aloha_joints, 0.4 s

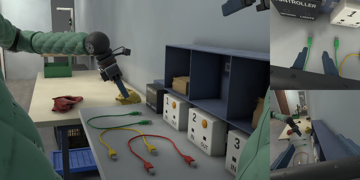R joints 18 29 20 128 -78 84 -39, 603 -310 374, 34 93 -16, 93 -31 20, 110. L joints 48 66 -64 135 -129 70 50, 608 248 90, 43 -20 -88, -31 -95 7, 38. Torso joints 730. Camera 174 -656 327, 46 86 -22, 89 -46 1
[0.834, 1.155, -1.115, 2.352, -2.258, 1.225, 0.879, 0.35, 0.309, 0.509, 0.341, 2.235, -1.359, 1.473, -0.674, 1.00, 0.730]

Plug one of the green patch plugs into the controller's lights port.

[0.836, 1.123, -1.118, 2.355, -2.347, 1.361, 1.016, 0.35, 0.309, 0.509, 0.342, 2.236, -1.358, 1.473, -0.673, 1.00, 0.730]
